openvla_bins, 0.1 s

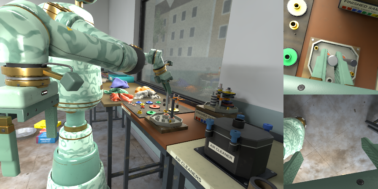R -203 100 298, -6 98 21, 4 22 -98, 110. L 151 -17 879, 40 83 39, 41 22 -88, 14. Base. Camera 338, 6 -98 -21

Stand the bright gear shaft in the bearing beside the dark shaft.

128 128 128 128 128 128 255 128 132 130 128 128 128 0 128 128 128
